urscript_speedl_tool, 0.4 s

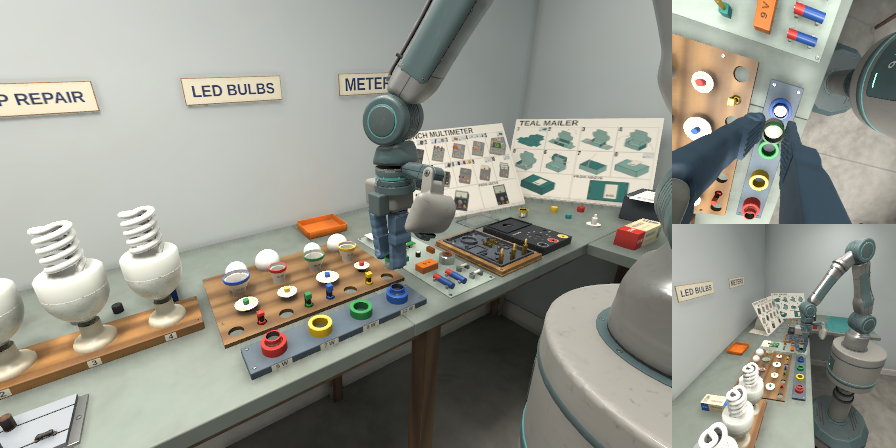R 95 289 532, 3 100 -2, 48 -3 -87, 25. Base. Camera 385, -2 37 93, 100 6 0

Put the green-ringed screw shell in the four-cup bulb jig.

speedl(in_tool([-0.165, 0.013, 0.080, -0.03, 0.00, 0.00]), a=5)
rq_move(215)
set_base([0.000, 0.000, 0.000])
